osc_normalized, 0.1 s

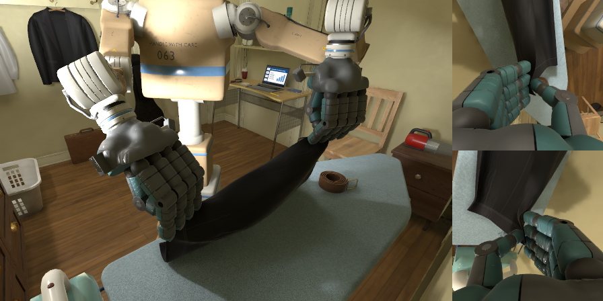R 699 156 1061, 21 54 -82, 25 78 58, 0, tips 0 -22 178, 43 2 182, 14 2 182, -14 2 182, -43 2 182. L 427 468 1124, 4 3 -100, -88 -47 -5, 0, tips 0 19 180, 43 -4 183, 14 -4 183, -14 -4 183, -43 -4 183. Camera 1027 275 1359, -89 -9 -45, -11 99 1

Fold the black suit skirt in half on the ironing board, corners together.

[0.033, 0.033, -0.059, 0.038, -0.024, -0.007, 1.00, 0.000, 0.000, 0.000, 0.000, 0.000, 0.000, 0.000, 0.000, 0.000, 0.000, 0.000, 0.000, 0.000, 0.000, 0.000, 0.050, 0.052, -0.073, 0.000, 0.000, 0.000, 1.00, 0.000, 0.000, 0.000, 0.000, 0.000, 0.000, 0.000, 0.000, 0.000, 0.000, 0.000, 0.000, 0.000, 0.000, 0.000]
